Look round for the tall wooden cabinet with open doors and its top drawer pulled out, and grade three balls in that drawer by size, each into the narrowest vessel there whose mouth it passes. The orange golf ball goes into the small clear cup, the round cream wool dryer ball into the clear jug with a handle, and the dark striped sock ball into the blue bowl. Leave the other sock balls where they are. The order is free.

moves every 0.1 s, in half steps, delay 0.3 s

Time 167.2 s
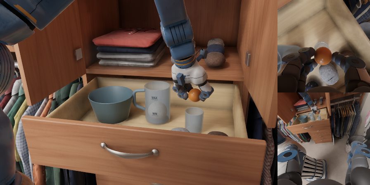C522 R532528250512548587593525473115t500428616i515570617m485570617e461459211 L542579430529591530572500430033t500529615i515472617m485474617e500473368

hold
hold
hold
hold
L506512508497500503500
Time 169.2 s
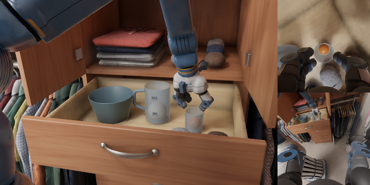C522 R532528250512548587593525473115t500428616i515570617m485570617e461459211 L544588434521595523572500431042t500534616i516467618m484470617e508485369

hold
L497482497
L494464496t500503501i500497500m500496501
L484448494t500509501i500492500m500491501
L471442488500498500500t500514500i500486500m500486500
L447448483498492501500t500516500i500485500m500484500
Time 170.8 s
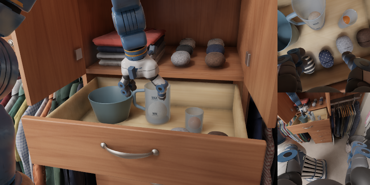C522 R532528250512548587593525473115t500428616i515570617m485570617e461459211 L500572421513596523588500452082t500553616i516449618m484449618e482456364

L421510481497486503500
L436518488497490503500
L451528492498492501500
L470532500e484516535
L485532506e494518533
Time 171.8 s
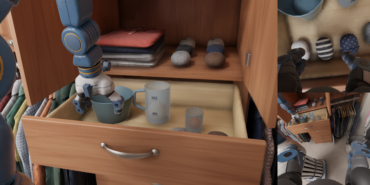C522 R532528250512549587593525473115t500428616i515570617m485570617e461459211 L474580415508597523594500466082t500553616i516449618m484449618e466455375

hold
L498510496
L499520492
L498528490
L500538489e555534512
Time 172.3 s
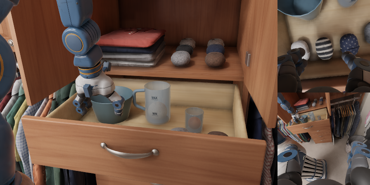C522 R532528250512548587593525473115t500428616i515570617m485570617e461459211 L474581415508597522594500467082t500553616i516449618m484449618e466456376

L498548490e563546517
L498552496e564554518
L501550502e556556520
L500544504e543550519
L501536508t500498500i500503500m500503500e531542517
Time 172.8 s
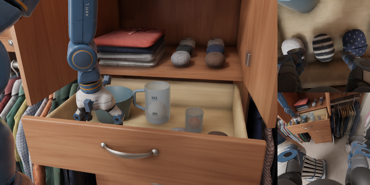C522 R532528250512548587593525473115t500428616i515570617m485570617e461459211 L474593413508597523594500467082t500553616i516449618m484449618e482467379

L502528506t500492500i500508500m500509500e521532513
L502520504t500489500i500511500m500512500
L499512503t500489500i500510500m500511500
Lt500499500i500501500m500501500
Lt500496499i500504499m500503499
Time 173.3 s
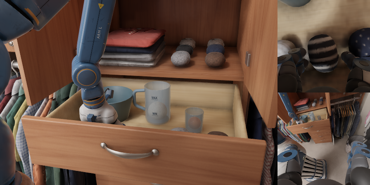C522 R532528250512548587593525473115t500428616i515570617m485570617e461459211 L474602414508597523594500466071t500548616i516454618m484454618e490477383

Lt500493499i500507499m500506499
hold
hold
Lt500494499i500506499m500506499
L500494500t500494499i500506499
L499478498
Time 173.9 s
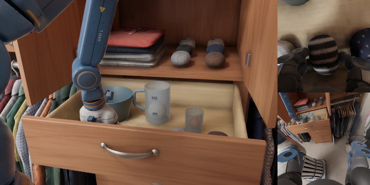C522 R532528250512548587593525473115t500428616i515570617m485570617e461459211 L474603414508597523594500467057t500541616i516461617m484461617e491478384

L498458496
L498440494502502499500t500497500i500503500m500503500
L496424495502504499500t500498500m500502500
L495412504504510500500t500499500i500502500
L497412519508514499500
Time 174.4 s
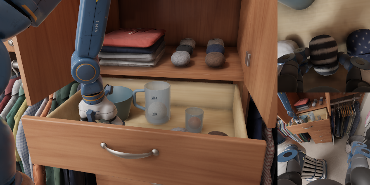C522 R532528250512549587593525473115t500428616i515570617m485570617e461459211 L474594414508597523594500466054t500539616i516463617m484463617e484469380

L497436534508512499500t500499500i500502500m500501500
L495462545506510500500
L499476548504510500500i500501500
L500480556504512500500
L500486576508514499500
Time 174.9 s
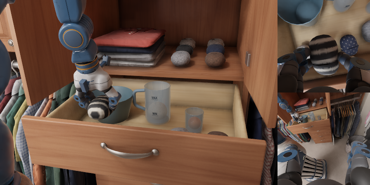C522 R532528250512548587593525473115t500428616i515570617m485570617e462459211 L473575420512595528590502457056t500541616i516462618m484462617e463453373

L496494593510516498500e518530533
L495500596509516501500t500499500e517534541
L496500588509514501500e516534539
L500498578508512499500
L500498563506508498500
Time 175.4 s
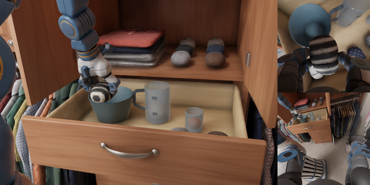C522 R532528250512548587593525473115t500428616i515570617m485570617e461459211 L472573441516593533584505445056t500541616i516462618m484462617e467459379

L499498550504504498500
L497498538503502501500t500497500
L499498522
Lt500497499
L500500500
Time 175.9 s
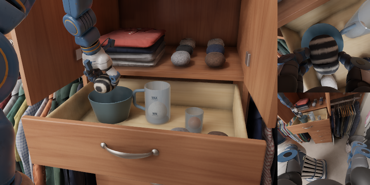C522 R532528250512548587593525473115t500428616i515570617m485570617e461459211 L472572458519592536580507440057t500542616i516462618m484462617e471466386

hold
Lt500498500
hold
L502504504
L505514511494500502500
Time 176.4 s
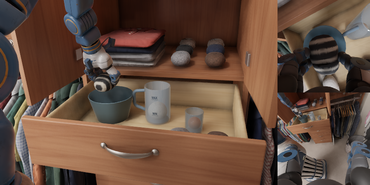C522 R532528250512548587593525473115t500428616i515570617m485570617e461459211 L472572459519591536580507440057t500541616i516462618m484462617e471467387

L508528518487500505500
L513544525479502511500
L512554523473502514500
L506558515471500514500
L500556506475500513500
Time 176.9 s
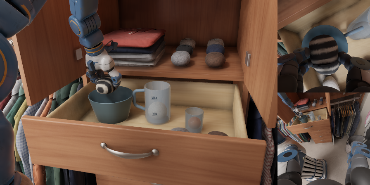C522 R532528250512548587593525473115t500428616i515570617m485570617e461459211 L474578463515595527579505439057t500542616i516462618m484462617e477476391

L498550501486500508500
L497540499
L500530500500500500500
L500520500
Lt500500499i500499500m500498500
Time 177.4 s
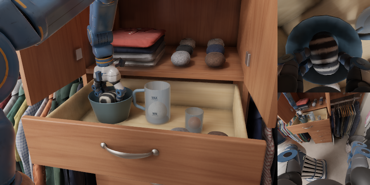C522 R532528250512549587593525473115t500428616i515570617m485570617e461459211 L475593465506599509579501438057t500542616i516462618m484462617e484493398

Lt500505500i500494500m500494500
L500498500500500500500t500507500i500492500m500492500
Lt500506500i499492499m500492500
Lm500495500
Li500497500
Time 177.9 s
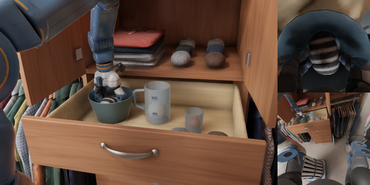C522 R532528250512548587593525473115t500428616i515570617m485570617e461459211 L475596465506599509579501438065t500545616i516458618m484458617e484495399

Li500499500
hold
hold
hold
L500484500
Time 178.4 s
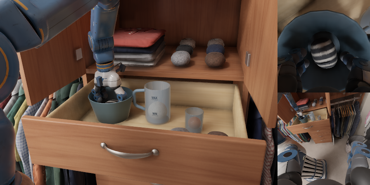C522 R532528250512548587593525473115t500428616i515570617m485570617e461459211 L475596465506599509579501438073t500549616i515453617m484453617e484495399

L500464500
L498448501
L499438498t500503500i500497500m500497500
L503426497t500508500i500492500m500491500
L503416492502500499500t500514500i500486500m500486500
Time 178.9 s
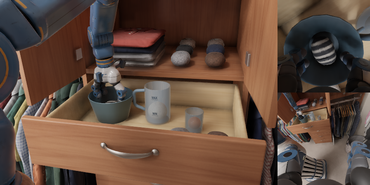C522 R532528250512548587593525473115t500428616i515570617m485570617e461459211 L475589465506599510579501438073t500549616i515453617m484453617e484491397

L509412481510500498500t500516500i500485500m500485500
L515412470517500495500t500517500i500483500m500484500
L521420458519498494500
L524430453517498495500m500492499
L525444452516500496500
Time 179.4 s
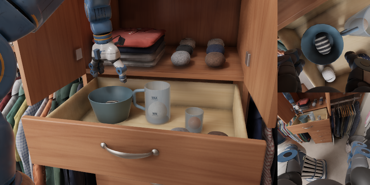C522 R532528250512549587593525473115t500428616i515570617m485570617e461459211 L477566461508598517579504438105t500565617i515437618m484437618e481472386

L526456454514500496500
L522464460512500497500
L520468465509500496500e466466460
L517474469506500498500
L516480476504500498500
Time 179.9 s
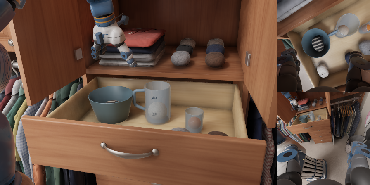C522 R532528250512548587593525473115t500428616i515570617m485570617e461459211 L484551448512594532580510440115t500572616i515430618m484430617e471454369

L510490487
hold
hold
hold
hold
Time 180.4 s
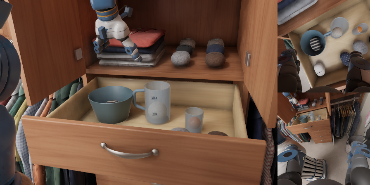C522 R532528250512548587593525473115t500428616i515570617m485570617e461459211 L487547443513593535580511441115t500572616i515430618m484430617e466449364

hold
hold
hold
hold
hold
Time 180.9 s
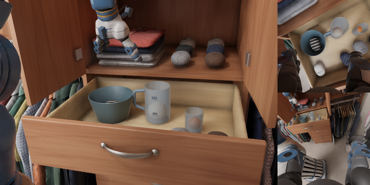C522 R532528250512548587593525473115t500428616i515570617m485570617e461459211 L487547443513593535580511441115t500571616i515430618m484430617e466449364

hold
hold
hold
hold
hold
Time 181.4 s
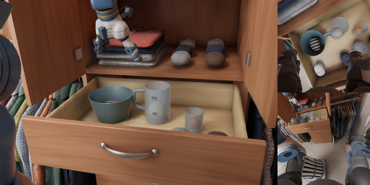C522 R532528250512548587593525473115t500428616i515570617m485570617e461459211 L487547443513593535580511441115t500571616i515430618m484430617e466449364

done
